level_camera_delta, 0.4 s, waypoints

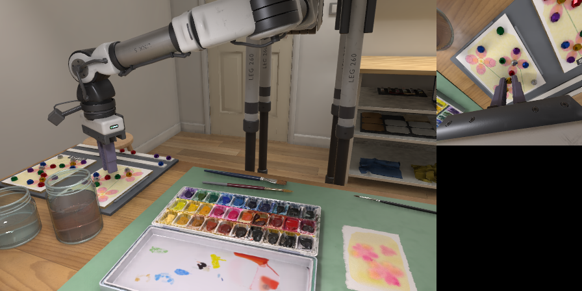R -257 303 646, 0 100 1, -71 -1 71, 13. Base. Camera 350, -1 37 93, 100 3 0

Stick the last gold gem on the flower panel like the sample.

R502508431500501499488 B501501500
